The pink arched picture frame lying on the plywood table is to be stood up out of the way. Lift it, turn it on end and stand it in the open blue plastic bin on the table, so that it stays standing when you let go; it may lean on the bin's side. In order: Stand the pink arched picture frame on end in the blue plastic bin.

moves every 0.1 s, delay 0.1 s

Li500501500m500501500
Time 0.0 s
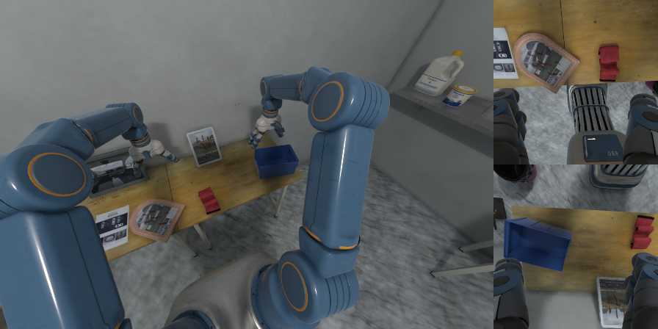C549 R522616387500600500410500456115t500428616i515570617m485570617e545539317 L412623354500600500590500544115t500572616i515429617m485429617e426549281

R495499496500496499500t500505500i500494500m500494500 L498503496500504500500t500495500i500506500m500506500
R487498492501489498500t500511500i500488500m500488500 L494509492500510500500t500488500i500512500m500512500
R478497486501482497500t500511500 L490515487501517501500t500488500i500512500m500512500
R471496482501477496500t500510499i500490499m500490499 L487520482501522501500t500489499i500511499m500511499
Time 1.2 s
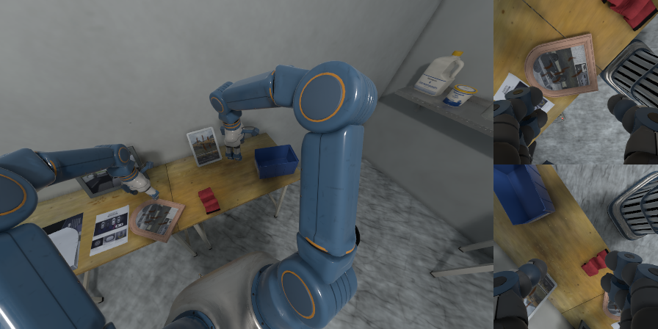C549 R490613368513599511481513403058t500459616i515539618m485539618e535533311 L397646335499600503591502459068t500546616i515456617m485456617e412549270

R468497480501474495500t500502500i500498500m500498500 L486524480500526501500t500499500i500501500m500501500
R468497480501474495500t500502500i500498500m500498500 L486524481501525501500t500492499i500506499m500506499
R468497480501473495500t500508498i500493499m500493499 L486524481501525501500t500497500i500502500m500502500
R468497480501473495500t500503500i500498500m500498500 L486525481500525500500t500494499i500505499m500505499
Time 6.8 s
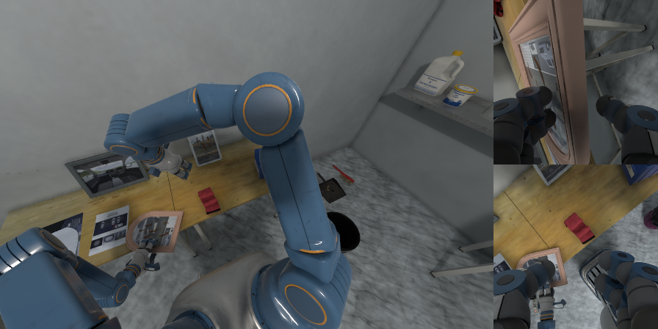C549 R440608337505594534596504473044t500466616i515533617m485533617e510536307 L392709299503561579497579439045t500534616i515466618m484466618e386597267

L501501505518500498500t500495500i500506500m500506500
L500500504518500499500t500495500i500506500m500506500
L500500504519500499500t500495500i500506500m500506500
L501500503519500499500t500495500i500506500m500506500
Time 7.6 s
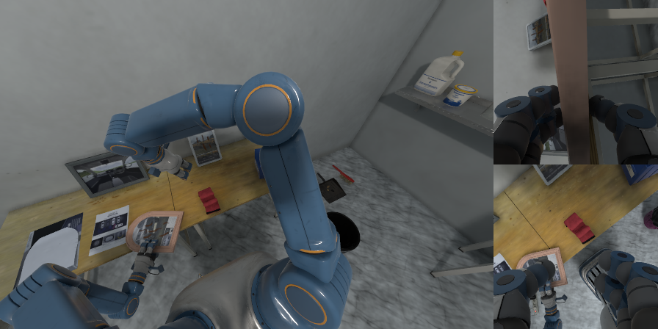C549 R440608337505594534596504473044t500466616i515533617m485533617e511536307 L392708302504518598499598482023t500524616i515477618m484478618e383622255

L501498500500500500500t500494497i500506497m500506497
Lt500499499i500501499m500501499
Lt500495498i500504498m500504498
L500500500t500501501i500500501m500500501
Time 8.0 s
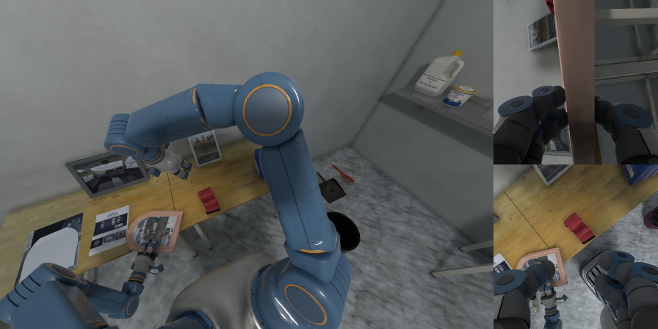C549 R440608337505594534596504473044t500466616i515533617m485533617e510536307 L392708302504518598499598482015t500519614i515482616m484482616e383621255

Lt500498501i500502501m500502501
Lt500499502
Lt500498501i500503501m500503501
Lt500496501i500504501m500504501
Lt500496500i500505500m500505501
Lt500495500i500507502m500507502
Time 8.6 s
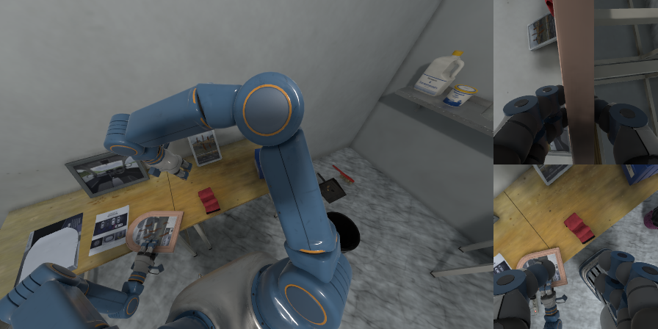C549 R440608337505594534596504473044t500466616i515533617m485533617e510536307 L392708302504518598499598482010t500517616i515484618m484484618e383621255

Lt500495500i500507502m500507501
Lt500495500i500507501m500507500
Lt500497498i500505497m500505497
Lt500492494i500510493m500509494
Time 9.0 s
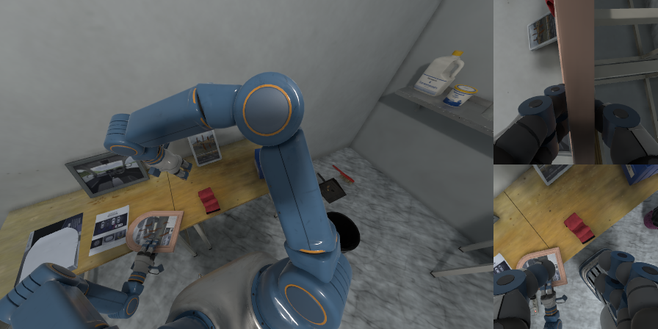C549 R440608337505594534596504473044t500466616i515533617m485533617e510536307 L392708302504518598499598483003t500513617i515488621m484488621e383621255

Lt500486489i500515489m500515490
Lt500483488i500519490m500518491
Lt500484489
L500500499
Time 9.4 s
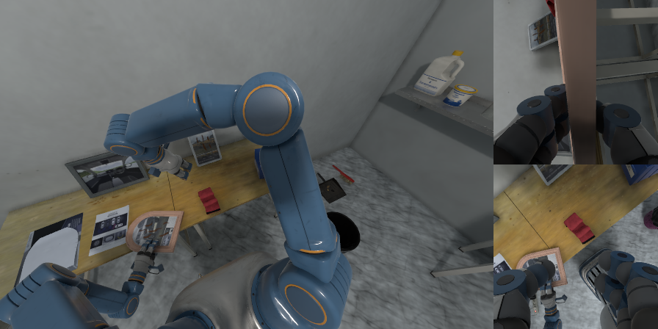C549 R440608337505594534596504473044t500466616i515533617m485533617e510536307 L392707303504517598499599483000t500512615i515489621m484489620e383621255

L500494500500501501500e501494505
L500486500500502503500
L500474500501503506500
L501465500502503508500
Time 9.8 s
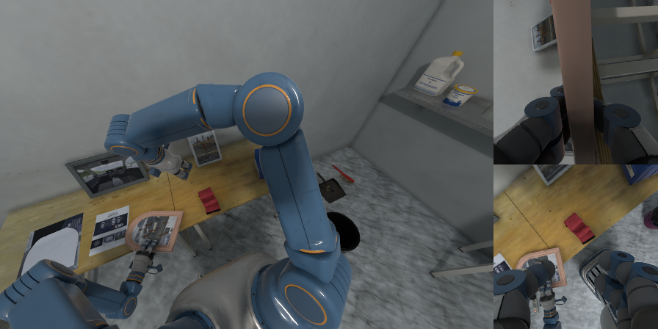C549 R440609337505594534596504473044t500466616i515533617m485533617e511536307 L392703302505516599495599484000t500514616i515491620m484493619e383619256

L501455501503505510500
L503449502504506513500
L506451504506506515500
L510458505507507516500
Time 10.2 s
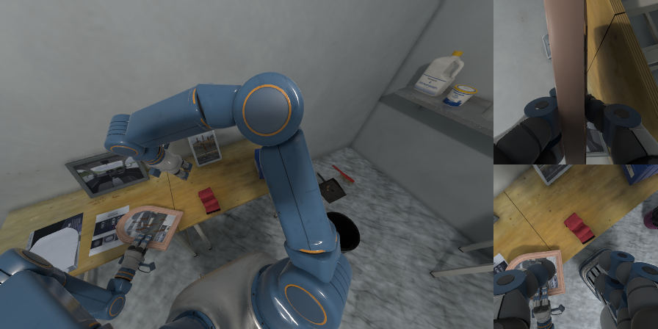C549 R440609337505594534596504473044t500466616i515533617m485533617e510536307 L393684303509515598478597487000t500514616i515492620m484492620e381601258

L513466507507508516500
L515473508507508516500
L516480509507508516500
L517484510507507516500e509492513
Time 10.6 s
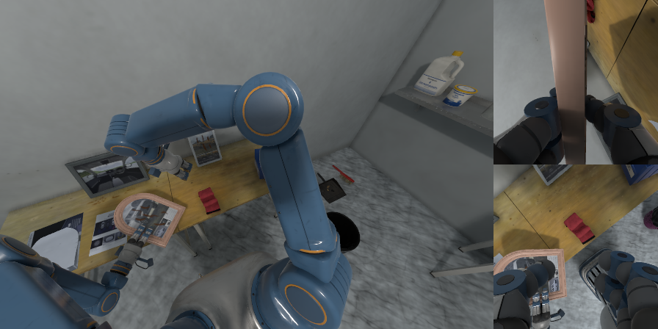C549 R440609337505594534596504473044t500466616i515533617m485533617e510536307 L399670306517511598454589498000t500514616i515492620m484492620e384588261

L519487510507507516500
L520489511506508516500
L520491511507508516500
L520492511507508516500
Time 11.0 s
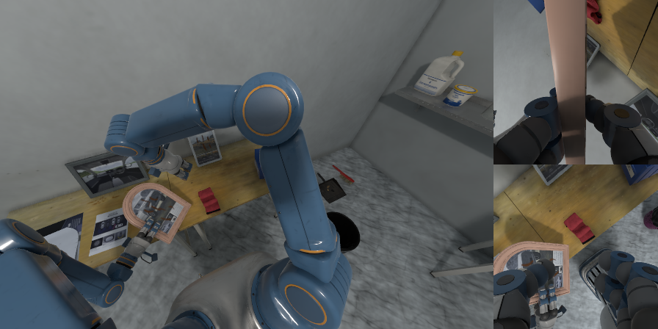C549 R440609337505594534596504473044t500466616i515533617m485533617e510536307 L407665311525510596434574510000t500514616i515492620m484492620e388584266

L521493511507508516500
L521492511507508516500
L520493511507508516500
L520494511506508516500
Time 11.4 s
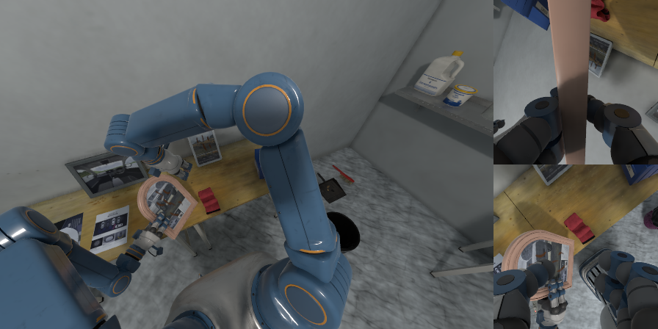C549 R440609337505594534596504473044t500466616i515533617m485533617e510536307 L416662316533509594419554524000t500514616i515493619m485491620e392581271

L521494511506508516500
L521494511506508516500
L521494511506508516500
L521494511505508516500e518489513
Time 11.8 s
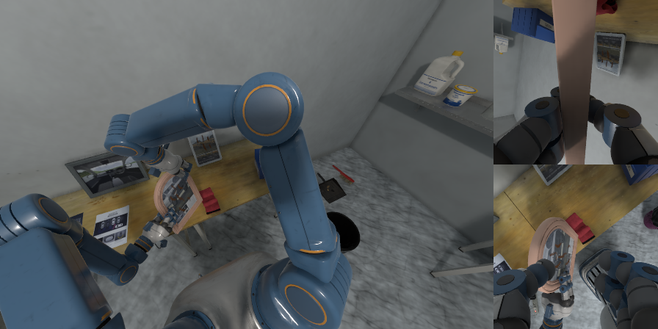C549 R440609337505594534596504473044t500466616i515533617m485533617e510536307 L424660321541511590412530536000t500514616i515493619m485491620e397577276

L521494511505507516500
L521494510505507515500
L517495508505506512500
L511497506504505509500
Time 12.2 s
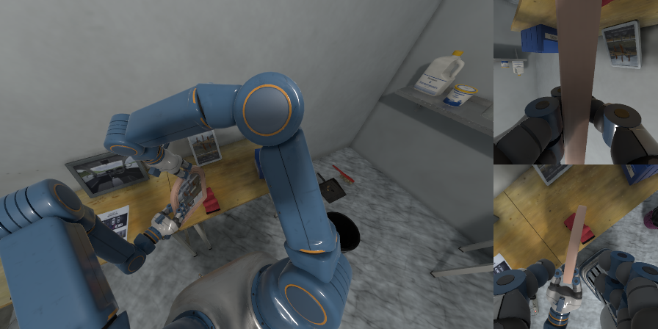C549 R440608337505594534596504473044t500466616i515533617m485533617e510536307 L433658326547516587412506546000t500514616i515493619m485491620e405572281

L506498503
hold
L501499499500501500500
hold
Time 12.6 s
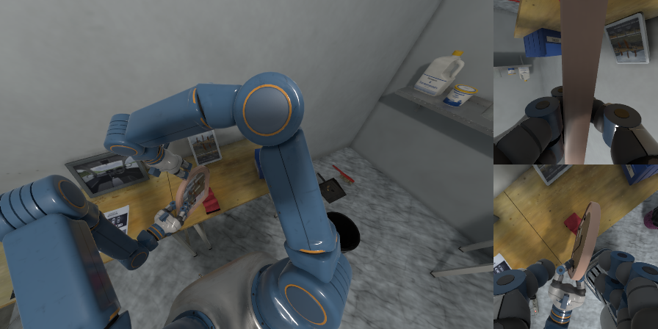C549 R440608337505594534596504473044t500466616i515533617m485533617e510536307 L435657327548517586413500549000t500514616i515494619m485491620e408571283

hold
R506509503499505502500t500503499i500498500m500498500 L500499500
R511519506498510504500t500506499i500496500m500496500
R513527509497512505500t500505500
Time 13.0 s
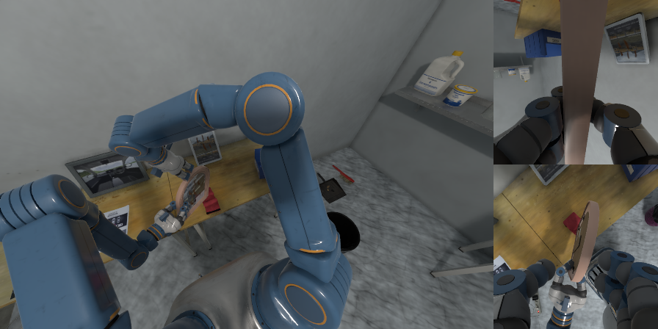C549 R442611338505594533595506468043t500467616i515533617m485533617e511536308 L436657327548518586413500549000t500514616i515494619m485491620e408570283

R512532510497511505500t500504500i500496500m500496500
R509536511498508503500t500503500i500496500m500496500
R505535511t500501500i500498500m500498500
R502529509500501501500t500504498i500497499m500497499
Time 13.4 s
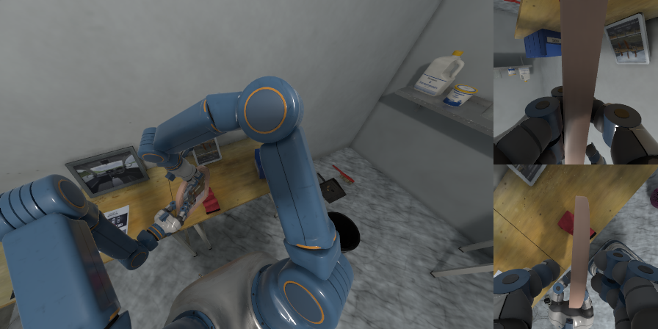C549 R446626343504596529589510455034t500472616i515528617m485528617e512539312 L435657327548518586413500549000t500514616i515494619m485491620e408570283

R501521506t500501500i500499500m500499500
R501512503t500503499i500498499m500498499
Rt500506498i500495499m500495499
Rt500511496i500491497m500491497
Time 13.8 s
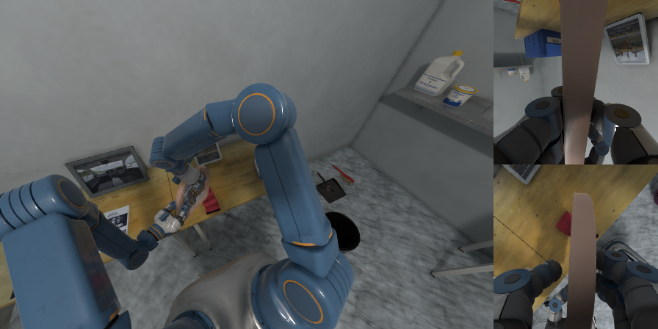C549 R446634345504596529589510455030t500474615i515527617m485527617e510543315 L435657327548518586413500549000t500514616i515494619m485491620e408570283

Rt500499501i500500501m500500501
Rt500500502i500498501m500498501
Rt500499503i500499502m500499502
Ri500497501m500497501
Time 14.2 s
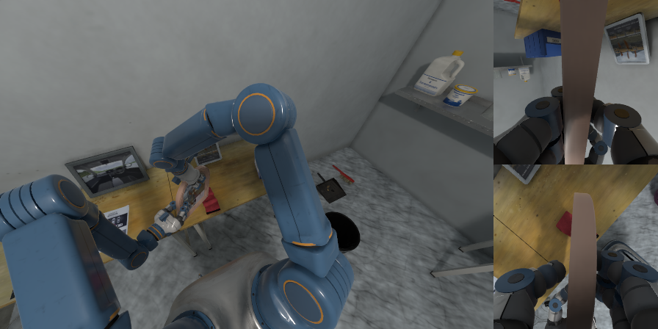C549 R446634345504596529589510455023t500477615i515523617m485523617e510543315 L435657327548518586413500549000t500514616i515494619m485491620e408570283

Rt500504501i500496501m500496501
Rt500505500i500495500m500495500
Rt500505500i500495500m500495500
Rt500505500i500494500m500494500
Rt500505500i500494500m500494500
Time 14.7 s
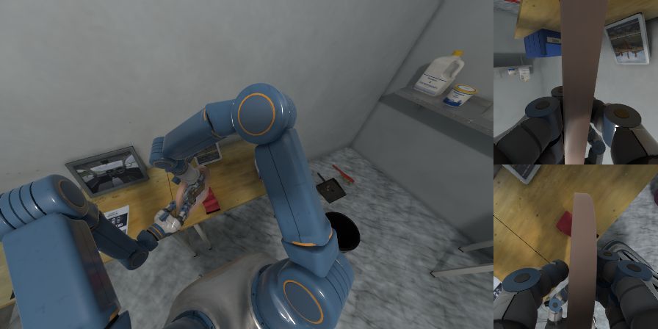C549 R446634345504596529589510455015t500481616i515519618m485519618e510543315 L435657327548518586413500549000t500514616i515494619m485491620e408570283

Rt500505500i500493502m500493502
Rt500505500i500493502m500493502
Rt500506500i500492501m500492501
Rt500505500i500492499m500492499
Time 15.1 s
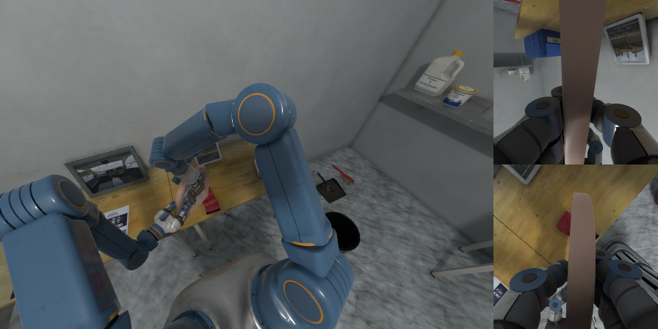C549 R446634345504596529589510455005t500487616i515514620m485514620e510543315 L435657327548518586413500549000t500514616i515493619m485491620e408570283

Rt500503498i500495498m500495498
Rt500508494i500491495m500491495
Rt500514489i500487492m500486492
Rt500517487i500483490m500482490
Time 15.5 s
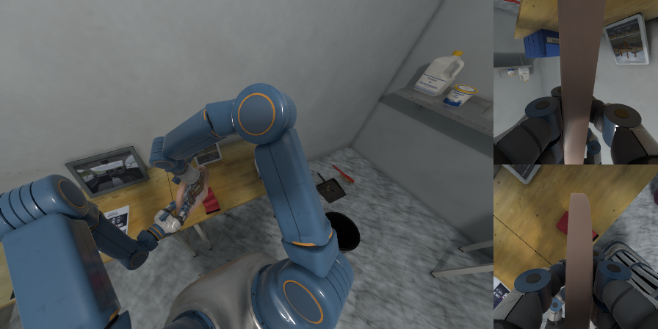C549 R446634345504596529589510455001t500488617i515511621m485511621e510543315 L435657327548518586413500549000t500514616i515493619m485491620e408570283

Ri500483491
hold
hold
hold
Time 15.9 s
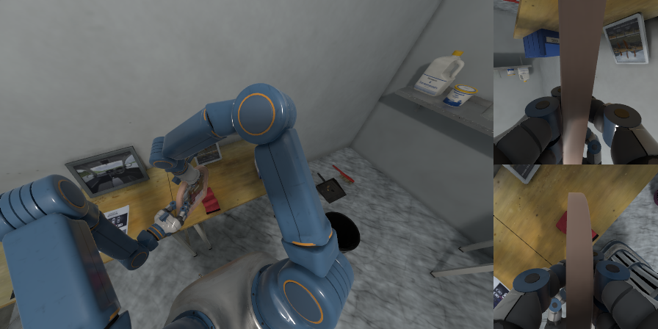C549 R446634345504596529589510455000t500488616i515509620m485511621e510543315 L435657327547517586412500548000t500514616i515494619m485490620e408570283

hold
hold
hold
L500499499500503499500
hold
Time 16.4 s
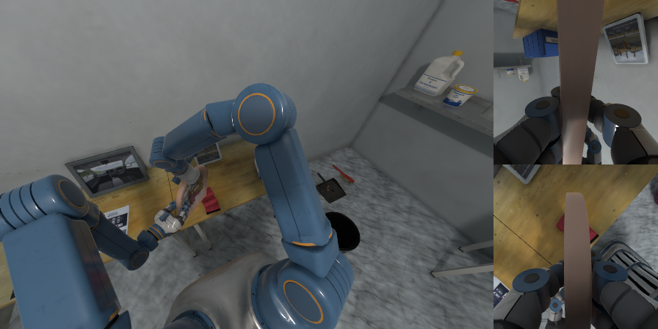C549 R446634345504596529589510455000t500488616i515508620m485510621e510543315 L435657327547517586412500548000t500514616i515494619m485490620e408570283

hold
hold
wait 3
L501500500500500500500t500483488i500513492
Lt500489492i500507496m499511494
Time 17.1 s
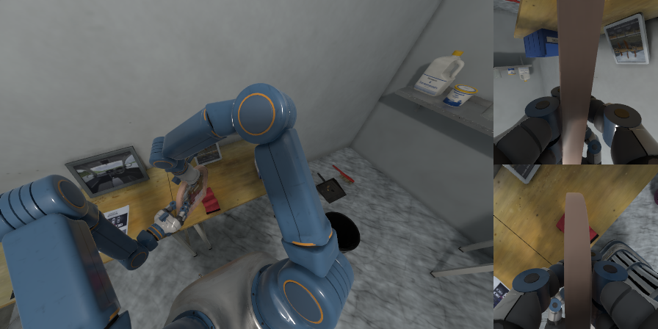C549 R446634345504596529589510455000t500488616i515509620m485510621e510543315 L435657327548517586412500548000t500514616i515494619m485490620e408570283

Lt500502498i500493499m499497498
L500499499t500509499i500484499m499487498
Lt500511500i499482499m499485498
Lt500514500i499482499m500483498
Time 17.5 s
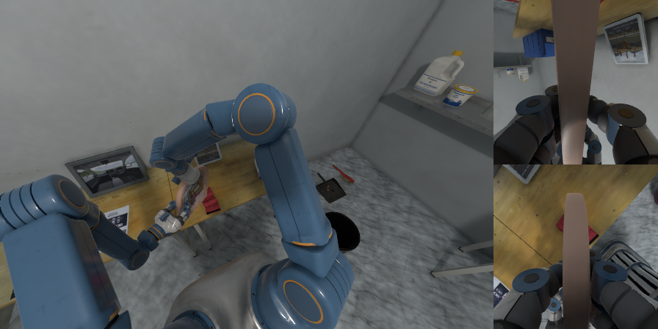C549 R446634345504596529589510455000t500488616i515508620m485510621e510543315 L436657327547517586412500548007t500518615i516489618m485487619e408570283

Lt500509501m500488500
Lt500504500i500494499m500494499
hold
Li500499500
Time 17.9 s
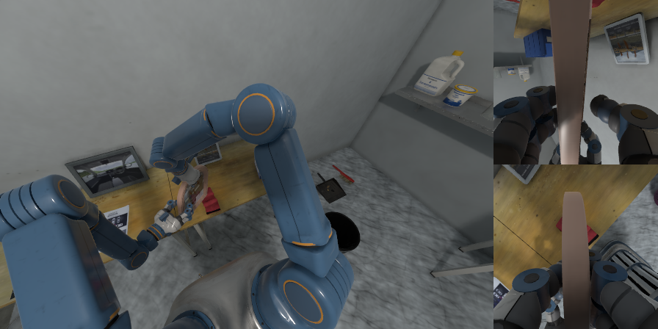C549 R446634345504596529589510455000t500488616i516508620m485510621e509543315 L435657327548517586413500549030t500527616i515475617m485474617e408570283

L500500498t500502500i500497500m500497500
L496498490t500508500i500492500m500492500
R501499500 L490495479t500513500i500486500m500487500
R509498508500501500500 L485494470t500513500i500487500m500487500
R519496518501503499500 L483493465i500490500
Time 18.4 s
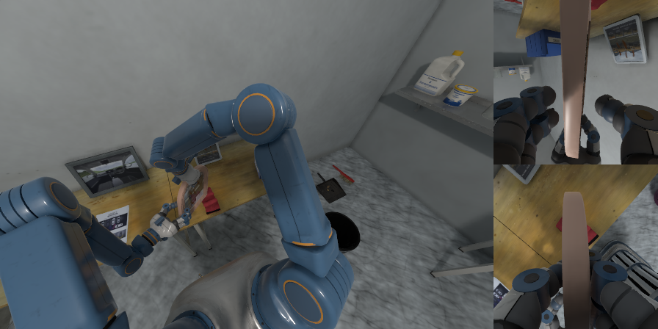C549 R447634345504596529589510455000t500488616i516508620m485510621e510543315 L433656321548517586413500549045t500535616i515467617m485467617e406570281

R530493525501507499500 L483493464e487495485
R539489527501510498500 L483493465e488496486
R544485526502511497500 L486494469
R545483525502512497500 L488495475
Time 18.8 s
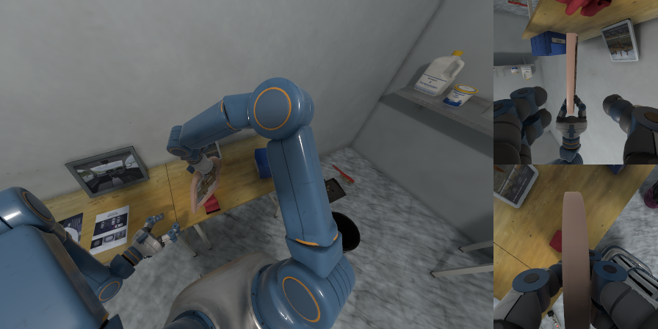C549 R461631357510595530583509445000t500488616i516508620m485510621e517541316 L425653306548518586413500548059t500542616i515460617m485460617e400568274

R545484524502513497500 L491496482
R545484523502513498500 L494497487
R545483523502513497500
R546483523502513497500 L499499498
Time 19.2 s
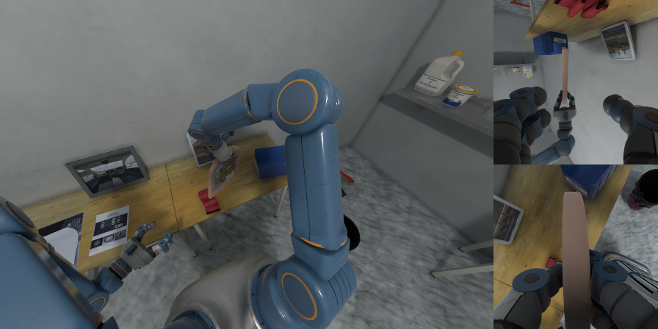C549 R480624367519594530571508430000t500488616i516508620m485510621e527537315 L422652298548518586413500549060t500542616i515460617m485460617e396567269

R546486523502513497500
R546488524502513497500
R545489525502513497500
R545492525502513497500
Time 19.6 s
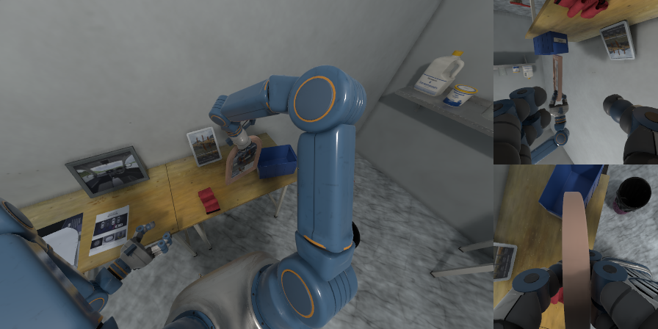C549 R500618378529592527556507418000t500488616i516508620m485510621e534536314 L421652298548517586413500549060t500542616i515460617m485460617e396567269

R546495526502513497500
R546498527502513497500 L501500499
R546500527502513497500
R545502527502513497500
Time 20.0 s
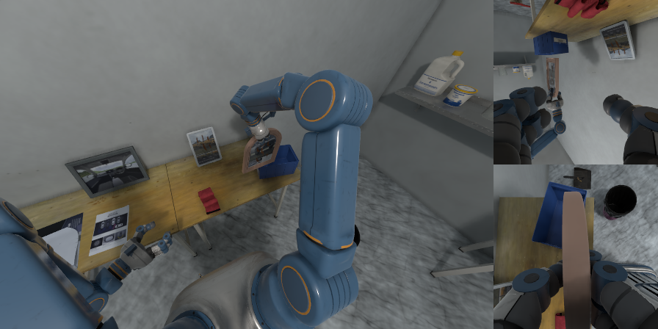C549 R520617390538590523539507408000t500488616i516508620m485510621e538538316 L422652298548517586413500549060t500542616i515460617m485460617e396567269

R545504527502512497500
R544505526502512497500
R537504522502510498500
R527502517502508498500
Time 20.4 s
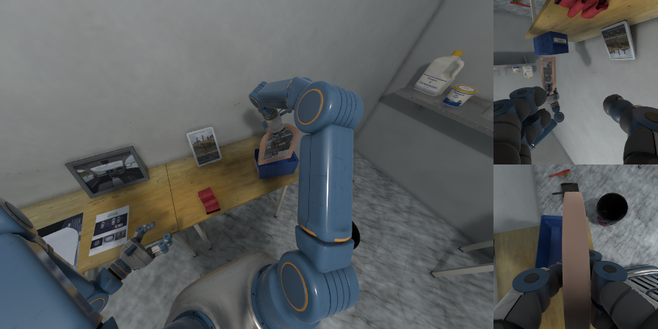C549 R540619402545588517522508403000t500488616i516508620m485510621e540545323 L422652298548517586413500549060t500542616i515460617m485460617e396567269

R515500509
hold
hold
hold
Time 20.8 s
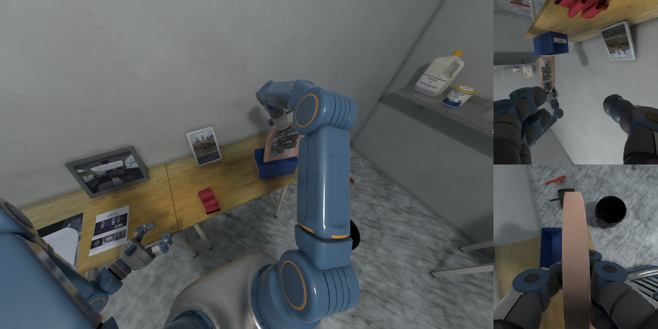C549 R545620406547587516517509402000t500488616i516508620m485510621e541549326 L422652298548517586413500549060t500542616i515460617m485460617e396567269

R500499500
hold
R499501499501501500500
R498506499503503501500
R498512499505503501500
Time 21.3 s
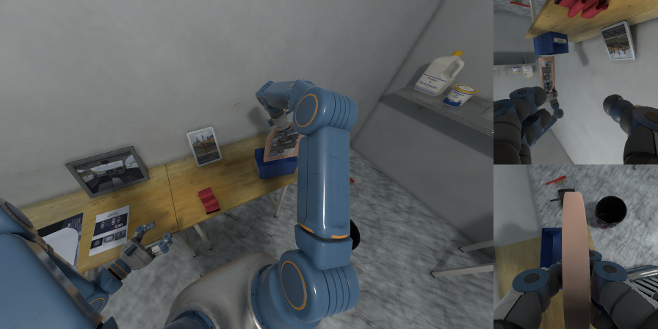C549 R545620406547587516516509402000t500488616i516508620m485510621e541549326 L422652298548517586413500549060t500542616i515460617m485460617e396567269

R498519499504502501500
R499524498502501501500
R500528498501501500500
R500530499
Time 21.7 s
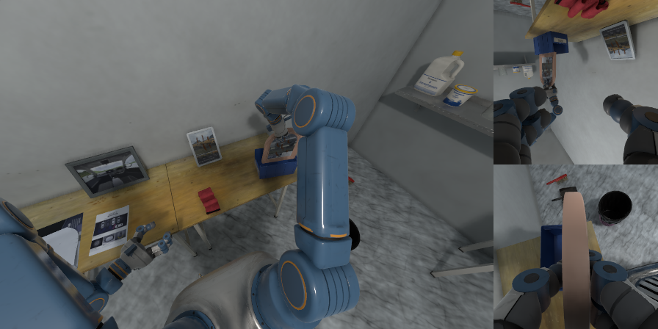C549 R544629405546587519513515402000t500488616i516508620m485510621e541551327 L422652298548517586413500549060t500542616i515460617m485460617e396567269

R499531498
R500530498
R500530497
R500528497
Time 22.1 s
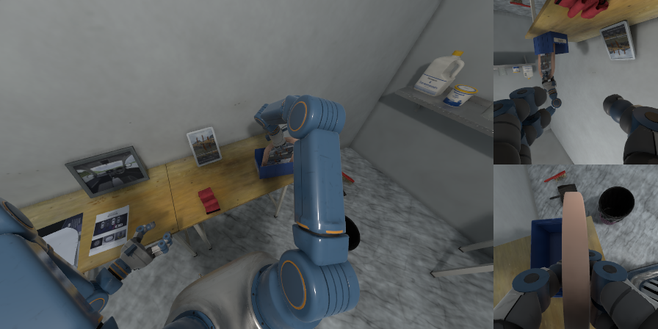C549 R544642405547586519512515402000t500488616i516508620m485510621e539556331 L422652298548517586413500549060t500542616i515460617m485460617e396567269

R501522497
R501516498
R500512498
R500508498
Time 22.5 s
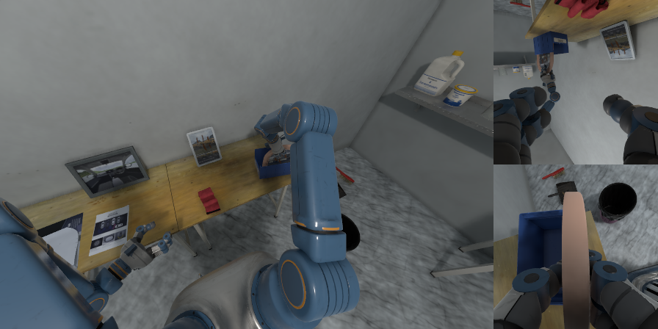C549 R545653404547586519512515402000t500488616i516508620m485510621e538561334 L422652298548517586413500549060t500542616i515460617m485460617e396567269

R500504499
R500502499
hold
hold
